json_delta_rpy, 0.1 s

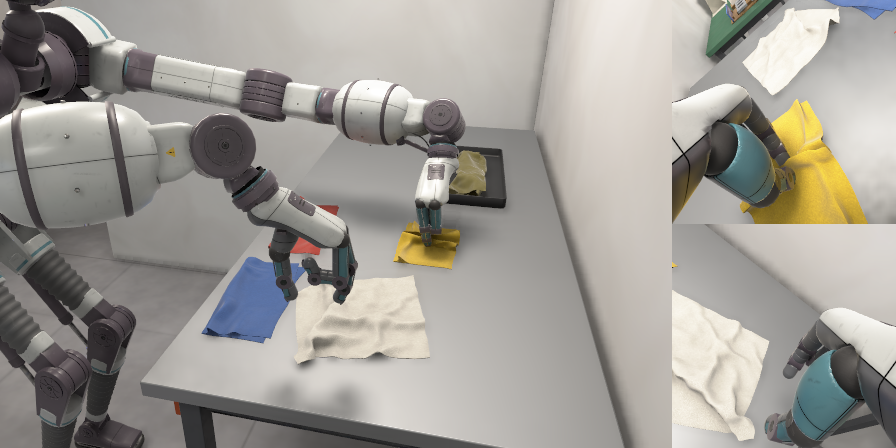R 843 -331 992, 0 1 -100, 99 12 0, 31, tips 21 23 153, 22 94 154, 8 54 93. L 978 96 882, 7 1 -100, -1 100 1, 0, tips 23 -49 151, 25 -70 153, 9 -56 79. Base. Camera 1038 -982 1435, -22 87 -44, 97 24 0

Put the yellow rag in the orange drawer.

{"left": {"position": {"x": 0.0, "y": -0.6, "z": 2.7}}}
